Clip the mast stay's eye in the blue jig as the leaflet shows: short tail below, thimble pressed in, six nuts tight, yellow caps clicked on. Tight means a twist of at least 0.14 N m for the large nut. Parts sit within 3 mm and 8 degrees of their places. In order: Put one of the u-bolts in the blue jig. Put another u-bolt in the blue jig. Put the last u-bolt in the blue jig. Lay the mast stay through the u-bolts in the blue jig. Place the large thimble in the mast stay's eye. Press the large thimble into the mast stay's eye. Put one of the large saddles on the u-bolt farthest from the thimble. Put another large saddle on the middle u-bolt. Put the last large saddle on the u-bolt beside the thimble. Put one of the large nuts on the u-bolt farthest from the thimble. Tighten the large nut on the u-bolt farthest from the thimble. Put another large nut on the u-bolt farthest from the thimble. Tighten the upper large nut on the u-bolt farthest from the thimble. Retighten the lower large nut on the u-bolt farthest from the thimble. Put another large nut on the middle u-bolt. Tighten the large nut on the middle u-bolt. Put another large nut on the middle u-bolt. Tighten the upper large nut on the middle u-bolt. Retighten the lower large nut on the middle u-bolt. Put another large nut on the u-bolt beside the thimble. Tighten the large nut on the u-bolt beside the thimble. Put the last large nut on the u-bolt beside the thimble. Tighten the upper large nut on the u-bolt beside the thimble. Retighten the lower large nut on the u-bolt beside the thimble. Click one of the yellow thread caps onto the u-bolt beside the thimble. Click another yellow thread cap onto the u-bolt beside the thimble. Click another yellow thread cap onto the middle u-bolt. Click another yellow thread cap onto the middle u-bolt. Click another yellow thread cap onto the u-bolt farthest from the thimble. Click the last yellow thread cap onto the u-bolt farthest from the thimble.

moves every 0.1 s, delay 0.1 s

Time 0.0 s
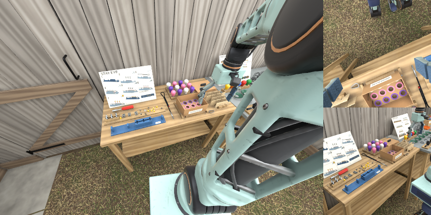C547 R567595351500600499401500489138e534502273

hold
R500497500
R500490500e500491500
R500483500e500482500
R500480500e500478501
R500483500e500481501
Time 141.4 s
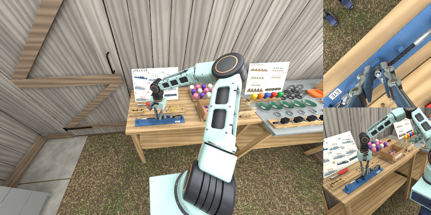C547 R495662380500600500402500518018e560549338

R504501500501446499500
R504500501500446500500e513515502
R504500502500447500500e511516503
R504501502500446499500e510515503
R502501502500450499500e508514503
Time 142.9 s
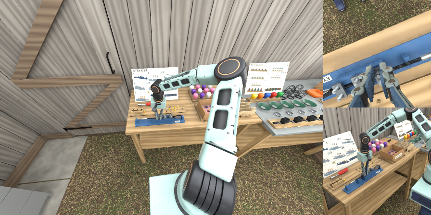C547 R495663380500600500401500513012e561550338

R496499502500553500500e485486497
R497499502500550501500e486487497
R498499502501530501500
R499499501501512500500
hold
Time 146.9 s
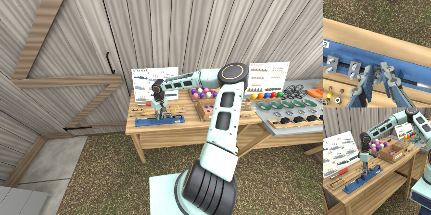C547 R497662380500600500426500432018e566556339

R502500502500470499500e504508502
R500500500500492499491
R499500499500521500500
R498500497500543500500e493488498
R497500497500552500500
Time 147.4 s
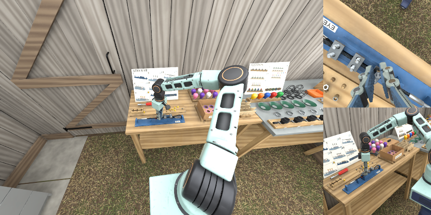C547 R497663380500600500437500422013e568558339

R497500498500554501500e490486498
R496499499500553501496
R496499500500553501500e488488498
R496500501500554500504e488489498
R496499501500554500500e486488498
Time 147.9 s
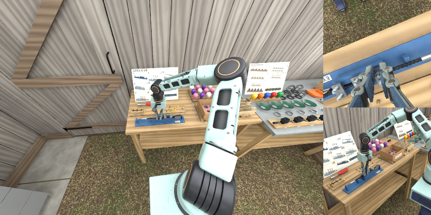C547 R495663380500600500403500522012e560550338

R496499502500554501500e486486497
R497499502500549501500e487487497
R498499502501531500500
R499500501501511500500
hold
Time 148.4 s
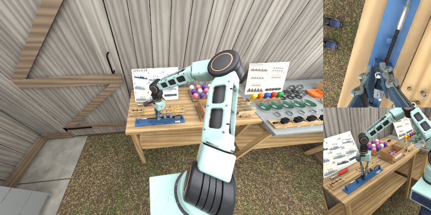C547 R494663380500600500439500579012e554545338

R500499500
R500499500500496500510
R501499499500477500506e508506501
R502499498500457500500
R503500498500449500500e516513502
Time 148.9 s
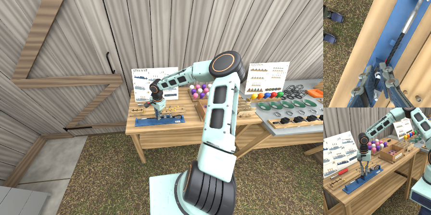C547 R495662380500600500416500555012e557547338

R504500498501446500500
R504500499500446500500e516514502
R504500500500447499500e514515503
R504501502500447499500e512515503
R504500502500447500500e511514502
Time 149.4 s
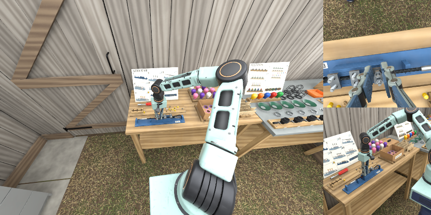C547 R497663380500600500409500458018e565555339

R503500502500447500500e510514502
R502500502500450499500
R501500502500468499500
R500500501500493500491
R499500498500521500500e499497499
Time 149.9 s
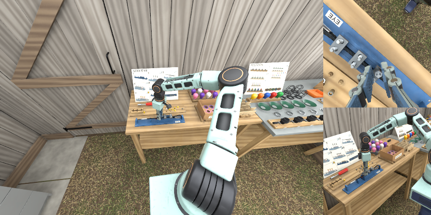C547 R498663381500600500454500411015e568559340

R498500497500543500500
R497500497500552500500e492488498
R497500498500553501500
R496500499500553501494e489486498
R496500500500554500500e487487499
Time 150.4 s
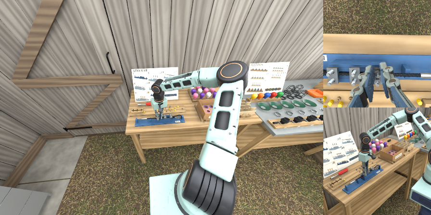C547 R496663380500600500404500473014e565554339

R496500501500553500500e487488498
R496500501500553501500e487487497
R496500502500554501500e486486497
R497500502500549501500e486488498
R498500502500531501500
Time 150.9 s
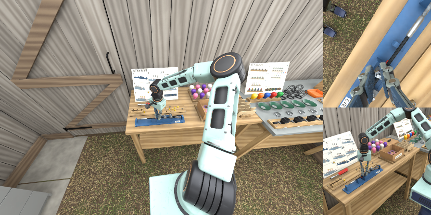C547 R494663380500600500425500567014e557547338

R499500501500507500510
R501500499501480500504
R502500498501458500500e514510501
R504500498500449500500
R504500499500445499500e516515503
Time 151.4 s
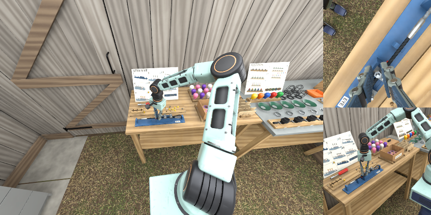C547 R495662380500600500407500538018e559548338

R504500500500446499500e515515503
R504500500500447500500e514514502
R504500501500447500500e511514502
R504500501500447499500e511514502
R503500503500447499500e509514502
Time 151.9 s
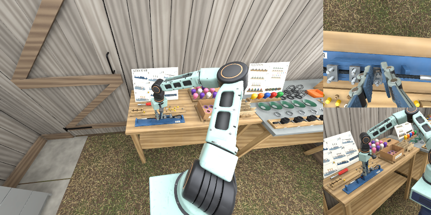C547 R497662380500600500419500441018e567556339

R502500503500450500500
R501501501500469500500
R500500500500492500491
R499500499500521500500e498496500
R498500498500543500500
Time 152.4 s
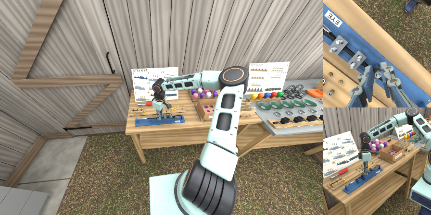C547 R497662381500600500450500413014e568559339

R497500497500551500500e491487498
R497500498500554500500
R496500499500555500496e489487498
R496500500500553501500e489489499
R496501500500553501500e488487498
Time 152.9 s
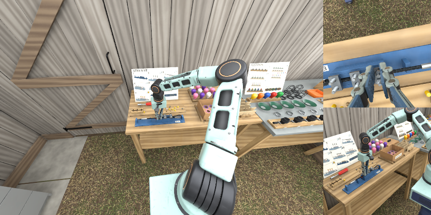C547 R496662380500600500400501492013e563553339

R496500501500554501500e486487498
R496500502499553501500e486488498
R497500502500549501500e486489498
R498500501500532500500
hold
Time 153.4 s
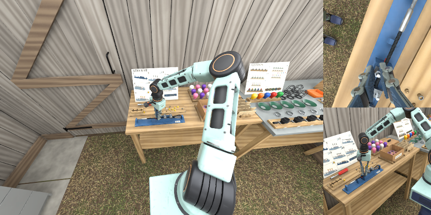C547 R494662380500600500438500578013e555545338

hold
hold
R501500499500478500510
R502500498500455500505e514511502
R503500498500447500500
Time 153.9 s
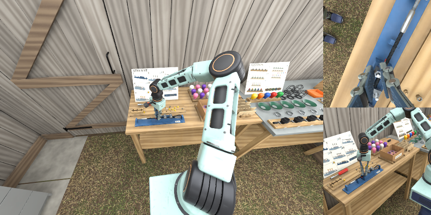C547 R494662380500600500423500564017e556546338

R504501499500446500500e516515503
R504501500500446500500e515516503
R505500500500446500500e514515502
R504500501501446499500e512514502
R503500502501446499500e510514502
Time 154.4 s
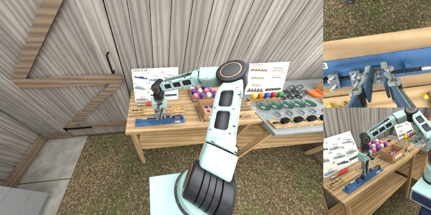C547 R497663380500600500409500458018e566555339

R503500502500447499500
R503500503500451500500e508513502
R501500502500469500500
R500500501500493500491
R498500498500521500500
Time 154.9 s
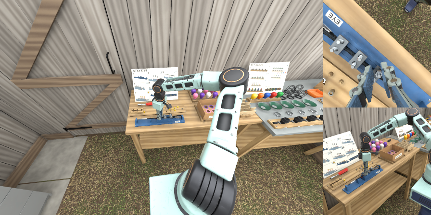C547 R498663381500600500454500411017e569560340

R498500497500543500500e493490499
R497500497500552500500
R497500498499553500500e490487498
R496500499500553501495
R496500500500554501500e489487498
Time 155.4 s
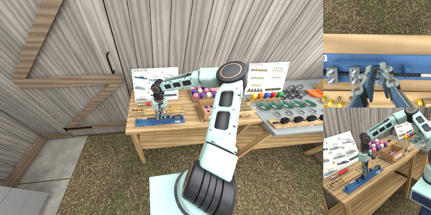C547 R496662380500600500402500482013e563553339

R496500500500553501500e489489499
R496500501500553501500e487488498
R496500502500554501500e486487498
R497500502500549500500e487489498
R498500502500531500500
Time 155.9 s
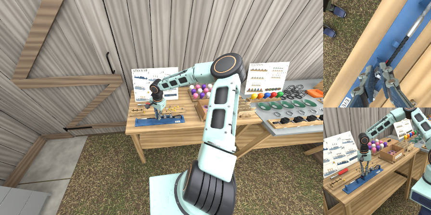C547 R494663380500600500425500567012e558548338

R499500500500507501510
R501500499500479501505
R502500498500457500500e512509501
R503500498501448499500e515513502
R504500499501447500500
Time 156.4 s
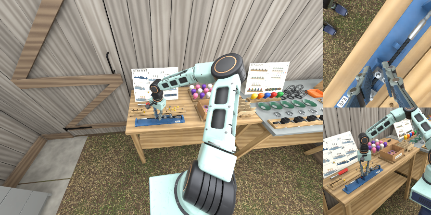C547 R495662380500600500407500536023e560549338

R505500499500447500500e514513502
R505500500500446499500e514514502
R504500501500447499500e512514502
R503500502500447499500e510514502
R503500503500446500500
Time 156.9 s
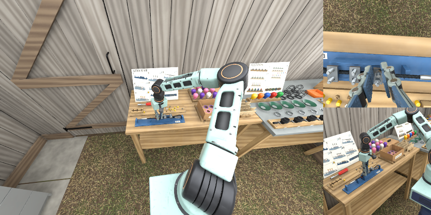C547 R497662380500600500419500441018e567557339

R503500503500450500500e508513502
R501500502500469500500
R500501500500493499491
R499500498500521500500
R497500497500542500500e494489498
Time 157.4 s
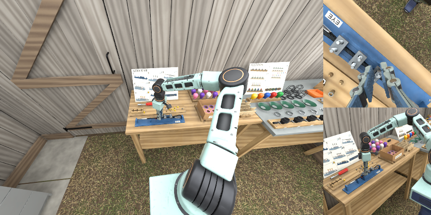C547 R498663380500600500443500418013e568559339

R497500498500551500500
R496500498500554500500e490487498
R496500499500554501496e490488498
R496500500500553501500e489488499
R496500501500553501500e488488499
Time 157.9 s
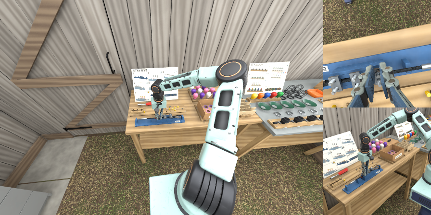C547 R496663380500600500400500502012e562552339

R496500502500554501500e487487498
R497500502500553501500e486487498
R497500503500549500500
R498500502500531500500
hold
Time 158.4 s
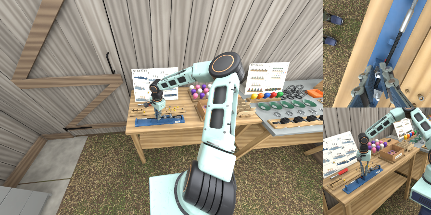C547 R494663380500600499438501578012e555546338

hold
hold
R501500499501478500510e509507501
R503500498501455500505
R504500498500447500500e516514502
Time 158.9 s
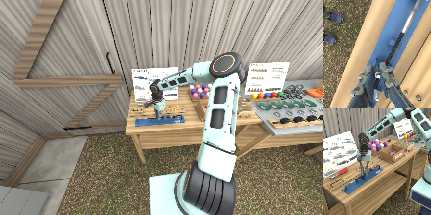C547 R495663380500600501416500555017e558548338

R504500499500447499500e515515502
R504500499500446499500e514515502
R504500500500447500500e513514502
R503500501500447500500e512514502
R504500502500446499500
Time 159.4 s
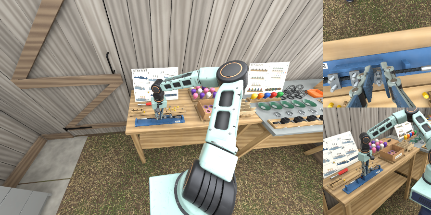C547 R497662380500600500409500459018e566555339

R503500502500446499500e509514502
R503500503500450499500
R501501502500469500500
R500500500500492500491
R499500498500521500500e498497500
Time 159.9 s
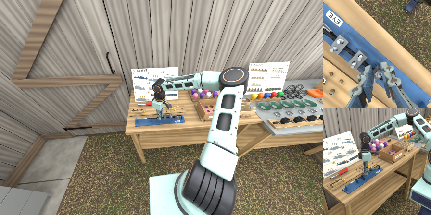C547 R498662381500600500455500411018e569560340

R498500497500543500500
R497500498500552500500e491488499
R496500498500554500500
R496500499500554501494e489487498
R496500500500554501500e489488498
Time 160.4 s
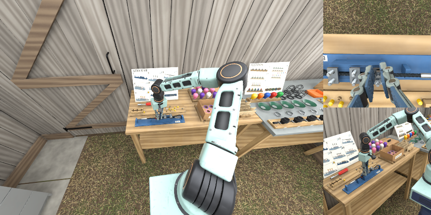C547 R496662380501600500402501483014e564553339

R496500501500553501500e488488499
R496500502500553501500e487487498
R496500502500553501500e487487498
R497500503500550501500e487488498
R498500502501530500500
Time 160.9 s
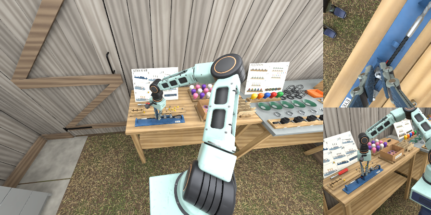C547 R494663380500600499425501567014e558548338

R500500501501507500510
R501500499501479500504e508506500
R503500498500457500500
R504500498500448500500e515513502
R504500499500448500500e515514502
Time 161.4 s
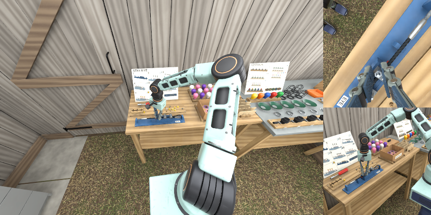C547 R495662380500600500407500536018e560550338

R504501499500447499500e514514502
R504500500500446499500e513514502
R503500501500446500500e511514502
R503500502500447500500
R503500502500446499500e509514502
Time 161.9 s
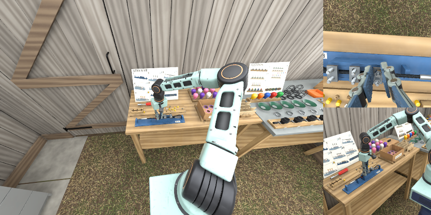C547 R497662380500600500420500440018e567557339

R503500503501451499500
R501501502500469500500
R500500500500492500491
R499500498500521500500e498496500
R498500497500543500500
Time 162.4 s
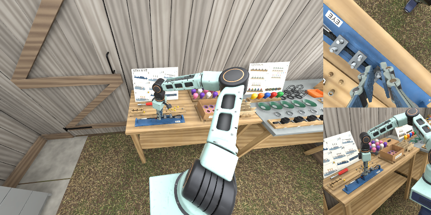C547 R498662381500600500451500413015e569560340

R497500498500553500500e491488499
R496500498500554501500
R496500499500554501494e490487498
R496500500499553501500e488488499
R496500501499554501500e487487498
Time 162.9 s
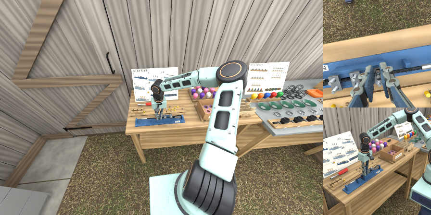C547 R496663380500600500400500492014e564554339

R496500501500554501500e487487498
R496500502501554500500e487487498
R497500502500550500500e487488498
R498500502500531501500
hold
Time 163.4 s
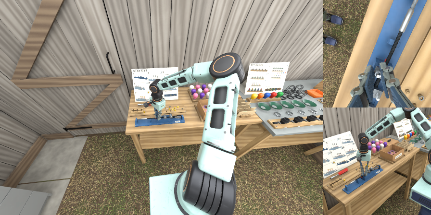C547 R494663380500600499436501577014e557547338

R500500500501501500500
hold
hold
R501500500500477500510
R502500498500455500504e514512502
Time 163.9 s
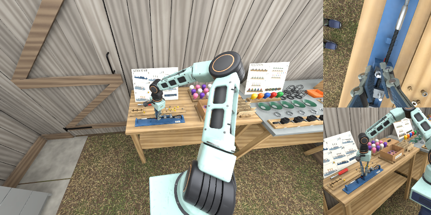C547 R494663380500600500429500570016e557547338

R504500498500447500500
R504500499500446500500e515514502
R504500499500447499500e514515502
R504500500500447499500e513515502
R504500501500447500500e511513502
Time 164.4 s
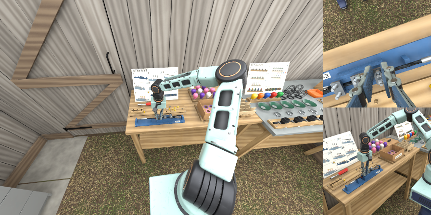C547 R496662380500600500403500477018e565554339

R504500502500447500500e510513502
R503500502500447500500e509514502
R502500503501451499500
R501500502501469499500
R500501500500493500491e501504501
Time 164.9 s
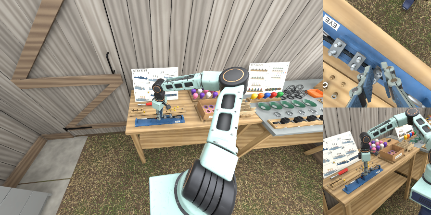C547 R498662381500600500455500411018e569560340

R499500498500521500500
R498500497500543500500e494491499
R497500498500551500500
R497500499500553501500e491487498
R496500499500553501494
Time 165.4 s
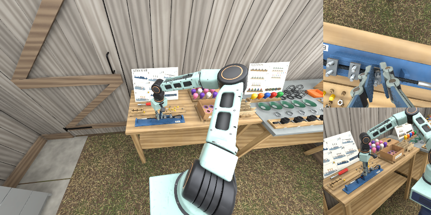C547 R497663380500600500411501454014e566557339

R496500500500554501500e490487498
R496500501500554501500e489488499
R496500501500554501500e488488498
R496500502500553501500e486487498
R497500503500549501500e487488498
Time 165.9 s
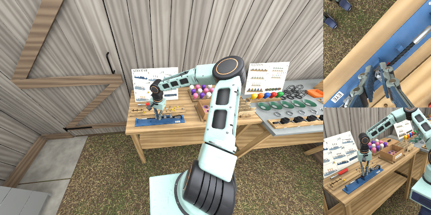C547 R495663380500600500414500550014e560550339

R498500502500532500500
R499500501500507500510
R501500499501479500504e508505500
R503500498501457500500
R504500498500447500500e515512501
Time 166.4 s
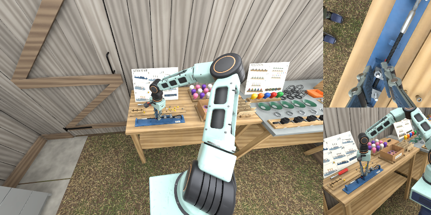C547 R494663380500600500417500555018e559549338

R504500498500446500500e515515502
R504500499500448500500e514515502
R504500500500447499500e512514502
R503500501500447499500e510515503
R503500502500447500500
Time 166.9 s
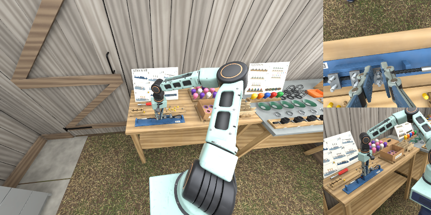C547 R496662380500600500409500458018e566556339

R503500503500447500500e509514502
R503500503500450499500
R502501502501468499500
R500500500500493500491
R499500498500521500500e498496499
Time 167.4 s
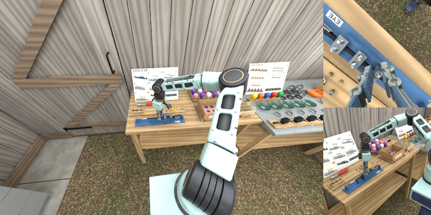C547 R498662381500600500455500411017e569561340

R498500498500543500500
R497500498500552501500e492488499
R496500498500553501500
R496500499500554501494e490488499
R496500500500555500500e489489499
